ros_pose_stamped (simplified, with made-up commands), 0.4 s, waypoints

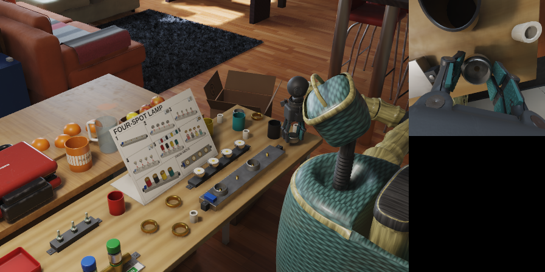R 486 -517 43, 0 0 -100, -55 -83 0, 54. Base. Camera -328 1011 1120, 55 -64 -54, -76 -65 -1
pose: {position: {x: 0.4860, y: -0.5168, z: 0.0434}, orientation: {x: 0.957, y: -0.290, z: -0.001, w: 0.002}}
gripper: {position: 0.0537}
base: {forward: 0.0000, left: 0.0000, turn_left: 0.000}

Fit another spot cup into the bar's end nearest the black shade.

pose: {position: {x: 0.5219, y: -0.3683, z: 0.0834}, orientation: {x: 0.989, y: -0.149, z: -0.002, w: 0.001}}
gripper: {position: 0.0440}
